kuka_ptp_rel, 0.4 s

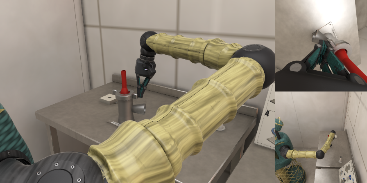R joints 106 45 78 88 -69 -82 29, 832 -222 148, -1 21 -98, -21 96 21, 0. Torso joints 605. Base. Camera -162 -363 545, 92 14 -36, 14 -99 -3

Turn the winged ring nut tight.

PTP_REL {A1 3.21, A2 5.27, A3 -1.52, A4 15.08, A5 -9.31, A6 5.48, A7 10.34}
